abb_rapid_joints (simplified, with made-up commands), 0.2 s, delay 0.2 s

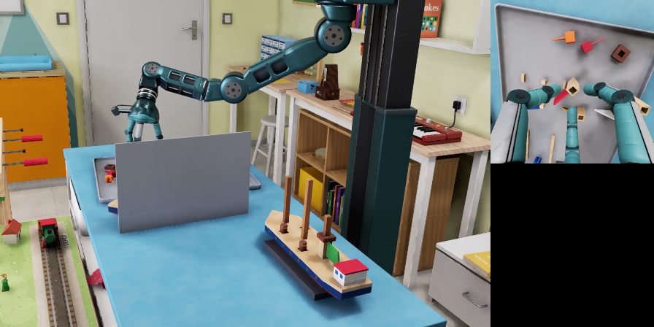R joints 16 53 51 46 -96 95, 662 -68 95, 12 7 -99, -25 -96 -10, 43, tips 0 -30 152, 26 15 152, -26 15 152. Torso joints 631. Base. Camera 690 1544 624, -21 -92 -34, -98 21 3
MoveAbsJ [15.8,53.1,50.7,46.0,-96.0,95.1], v10, fine, tool0;
g_MoveTo 43.0;
Set_thumb [0.0,-29.9,151.9];
Set_index [25.9,15.0,152.1];
Set_middle [-25.6,14.8,152.1];
Set_torso [630.9];
Set_base [0.0,0.0,0.0];

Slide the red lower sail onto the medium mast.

MoveAbsJ [15.8,52.7,50.3,45.8,-95.3,94.5], v10, fine, tool0;
g_MoveTo 42.8;
Set_thumb [0.0,-29.4,151.9];
Set_index [25.6,14.3,152.1];
Set_middle [-25.6,15.0,152.0];
